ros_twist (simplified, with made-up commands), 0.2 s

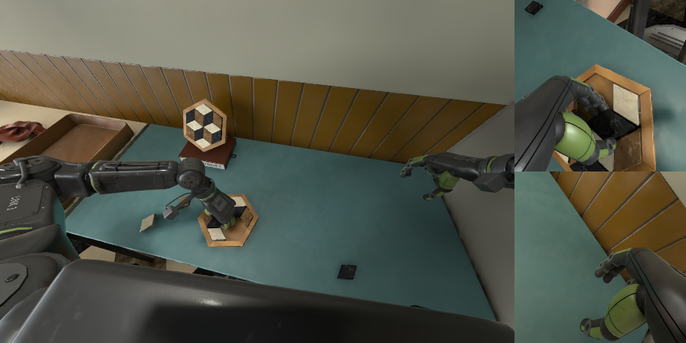R 396 -402 216, -1 0 -100, 94 35 -1, 61, tips 15 9 124, 24 84 126, 7 85 125, -10 40 66, -21 39 59. L 284 167 51, 7 26 -96, 35 90 27, 34, tips 15 -22 124, 24 -71 126, 7 -71 125, -10 -43 56, -22 -42 51. Base. Head 7 54. Camera 93 8 624, 58 7 -81, 12 -99 0

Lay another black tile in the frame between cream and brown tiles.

right_twist: {linear: {x: 0.000, y: 0.000, z: 0.000}, angular: {x: 0.00, y: 0.00, z: 0.00}}
right_gripper: {position: 0.061}
right_thumb: {thumb_x: 0.000, thumb_y: 0.000, thumb_z: 0.000}
right_index: {index_x: 0.000, index_y: 0.000, index_z: 0.000}
right_middle: {middle_x: 0.000, middle_y: 0.000, middle_z: 0.000}
right_ring: {ring_x: 0.000, ring_y: 0.000, ring_z: 0.000}
right_little: {little_x: 0.000, little_y: 0.000, little_z: 0.000}
left_twist: {linear: {x: 0.005, y: -0.001, z: -0.046}, angular: {x: -0.02, y: 0.04, z: 0.03}}
left_gripper: {position: 0.019}
left_thumb: {thumb_x: 0.000, thumb_y: 0.000, thumb_z: 0.000}
left_index: {index_x: 0.000, index_y: 0.000, index_z: 0.000}
left_middle: {middle_x: 0.000, middle_y: 0.000, middle_z: 0.000}
left_ring: {ring_x: 0.000, ring_y: 0.000, ring_z: 0.000}
left_little: {little_x: 0.000, little_y: 0.000, little_z: 0.000}
cmd_vel: {linear: {x: 0.000, y: 0.000}, angular: {z: 0.00}}
head: {pan: 0.00, tilt: 0.00}
